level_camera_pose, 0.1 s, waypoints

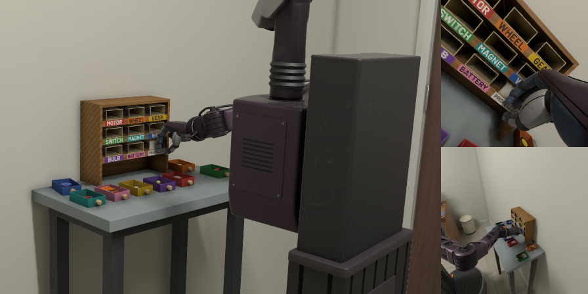R -136 361 1710, -40 84 37, -61 -54 57, 13, tips 13 27 105, 20 52 106, 5 53 105, -8 34 55, -18 33 50. Base. Camera 1297, 1 20 98, 100 -5 0
R466590678460584537439446557013t500500500i500500500m500500500r500500500l500500500 B500500500

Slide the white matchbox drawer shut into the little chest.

R470590674460584537439446557013i500501500m500499500l500500499 B500501500
